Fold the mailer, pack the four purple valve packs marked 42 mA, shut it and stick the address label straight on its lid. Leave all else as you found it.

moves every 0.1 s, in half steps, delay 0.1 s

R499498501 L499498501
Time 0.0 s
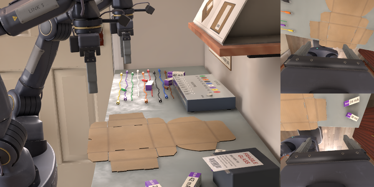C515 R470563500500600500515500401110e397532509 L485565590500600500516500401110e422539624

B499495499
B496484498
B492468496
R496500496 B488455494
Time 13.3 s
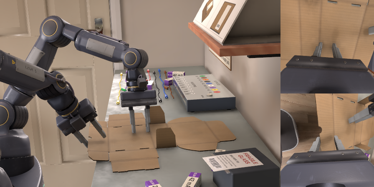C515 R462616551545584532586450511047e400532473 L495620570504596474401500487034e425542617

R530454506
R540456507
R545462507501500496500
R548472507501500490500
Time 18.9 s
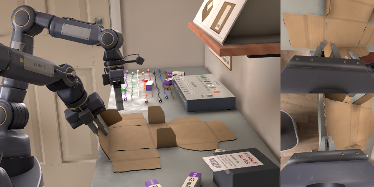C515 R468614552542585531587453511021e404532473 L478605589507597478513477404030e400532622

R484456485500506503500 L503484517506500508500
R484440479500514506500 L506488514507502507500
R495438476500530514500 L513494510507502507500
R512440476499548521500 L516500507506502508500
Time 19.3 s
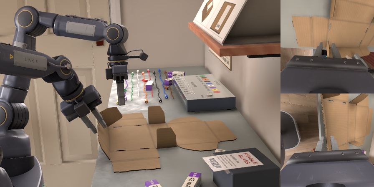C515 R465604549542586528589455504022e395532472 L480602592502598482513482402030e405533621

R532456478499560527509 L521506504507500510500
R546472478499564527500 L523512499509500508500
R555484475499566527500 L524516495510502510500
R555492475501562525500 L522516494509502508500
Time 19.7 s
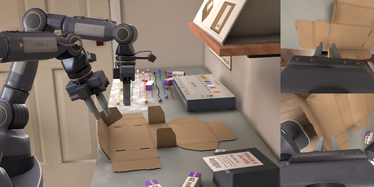C515 R473596544533594512590473464031e410533475 L485604593495599487513488402030e413536617

R556492479501562525500 L524516495509500508500
R559492479499564527500 L525516494507500510500
R558498483498562526500 L522516494506502508500
R558504486501564525500e583532535 L521516495506502506500
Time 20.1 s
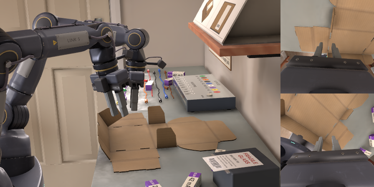C515 R485595539516599500568489427031e427537481 L490608591488599493513495401030e423540613

R558510491501564525500e583538537 L517512497506500506500
R559512493501562525500e579542542 L511508497504500504500
R545510499499550521500 L507504498503500503500
R520504499
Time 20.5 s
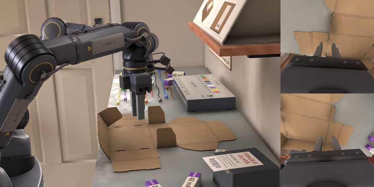C515 R498597538495600497529499404031e442545489 L494610591484599497513499401030e428543610

R503500500500506500500
hold
hold
R508500500499510504500 L500502500
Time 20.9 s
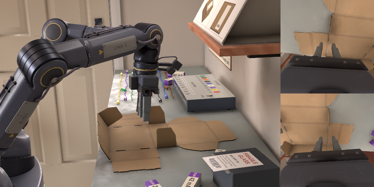C515 R500597537493600497523499403031e443546490 L494610591483599497513499401030e428543610

R517502500500520508500 L501502499
R514504500502516507500 L501500499501500501500
R507500498500508503500
L497498500
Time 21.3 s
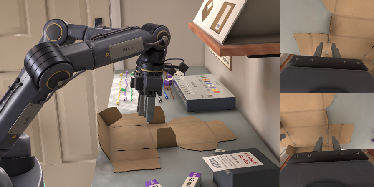C515 R502598537488599499513500401031e446548492 L495611590483598498513500401030e429543609

hold
hold
L510502501500502500492
L524506501
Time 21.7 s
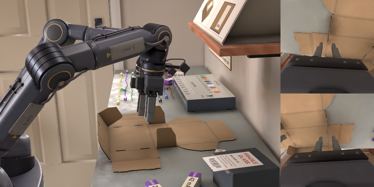C515 R503598537488599498513500401031e447548492 L495611590483598498513500401030e429544609

L542510499
L552512500
L547510500499502499500
L533508501499502499478
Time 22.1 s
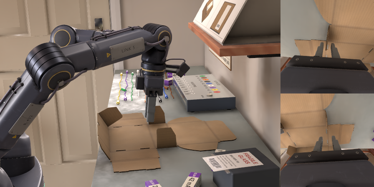C515 R503598537488599498513500401031e447548492 L504613591482598498512500401022e438551606

L516502501
hold
hold
L497498500501500499500
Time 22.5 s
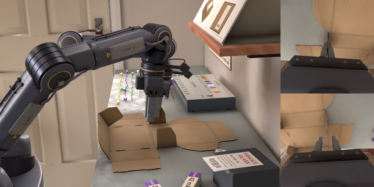C515 R503598537488599498513500401031e447548492 L507614591483598498511499401002e440553606

L496496499503500489500
L493494499504500476500
L489492500503500465500
L487492499503500459500
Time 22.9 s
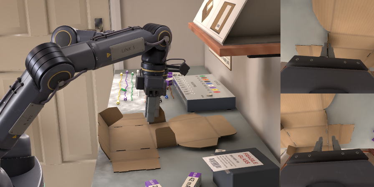C515 R503598537488599498513500401031e447548492 L506613591498600500511500401002e431545608

L487492499504500455500
L486494500506500450500
L484496499506500448500
R499502501500500500489 L484496499506502448500
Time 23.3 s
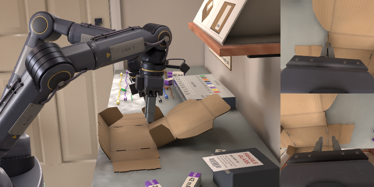C515 R503598537488599498513500401031e447548492 L504611590532595504512500401002e413535612

R503512500 L484498499504502452500
R507526501500502500500 L486500498503502462500
R514546500 L491502497502500477500
R518558501500502500500 L496502499
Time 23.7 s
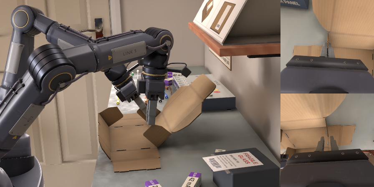C515 R504603538488599498512500401020e448550492 L501611590557582506511500401002e401531613

R516552501
R510536501500502500480
R503516500
R500504500
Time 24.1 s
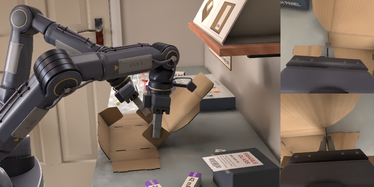C515 R507611538488599499511500401003e451552493 L501611590557582506511500401002e401531613

hold
L500502500500500500532
hold
hold
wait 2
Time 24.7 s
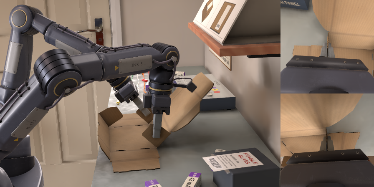C515 R507611538487599499511500401002e451552493 L501611590557582506511500401016e401531613

R499502499500500497500
L494498500501500499500
L479496499503500491500
R499502499500500494500 L460494495502500483500
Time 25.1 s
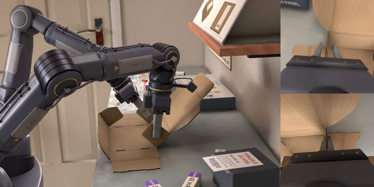C515 R507611538487599499511500401002e451552493 L500611590558581507511500401034e399530613

R496502499501500484500 L439492495504500473500
R493502499501500479500 L426492493503498467500e425490515
R491504497502500472500 L425500492502500466500e437496517
R489504497503500462500 L432514493502500469500
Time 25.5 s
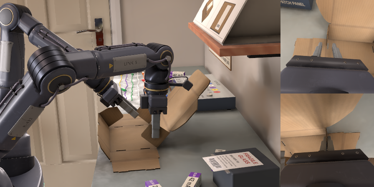C515 R506611538498600500511500401002e445547488 L487610589573568509511500401034e385528616

R489506497503500453500 L452522496501500479500
R487508496503500448500 L477526495500500489500
R484510496506500445500 L499522499
R484512496504500446500e429470476 L516504501
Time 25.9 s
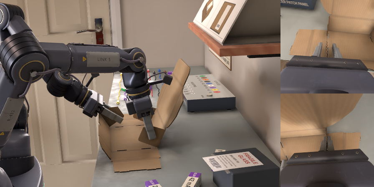C515 R504612537533594503510500401002e428538482 L479615588582557509511500401034e385528615

R486510498503498456500 L526488502
R487508499502498469500 L530484503
R492506500501500482500 L530490503
R494504503500500492500 L530496503
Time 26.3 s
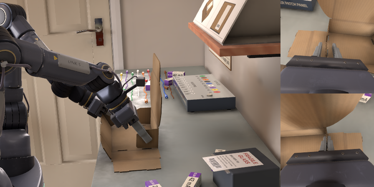C515 R502614537559580506511500401002e419535480 L484614588581557508511499401034e387528614

L524498504501500499466
L513500504
hold
hold
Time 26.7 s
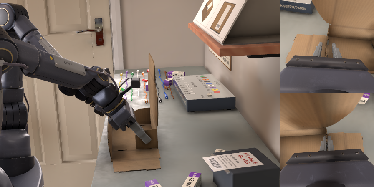C515 R502614537561579506510500401002e419534480 L488613588581557508510499401019e389528612

hold
hold
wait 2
R496502502499498501526
hold
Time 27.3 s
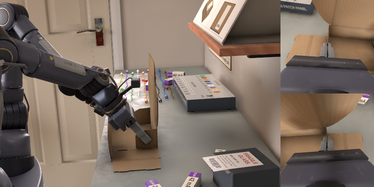C515 R502614537561579506511500401002e419534480 L488613589582557508510500401003e389528612

L500500500500498500500
R499500501
R500498500500500500500
hold
